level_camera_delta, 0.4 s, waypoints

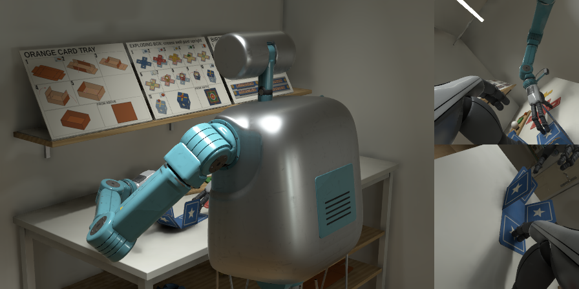R -5 735 2065, -8 98 16, -84 2 -54, 96, tips 14 -27 114, 21 121 114, 4 123 115. L -165 614 1868, 39 68 62, -37 73 -57, 70, tips 15 -5 124, 21 -89 126, 4 -89 125. Base. Camera 740, 0 24 97, 100 -1 0

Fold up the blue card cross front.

R502506502501500496500t501500500i500499500m501497502 L500510501502499498501t500500500i500500500m500500500 B500500500
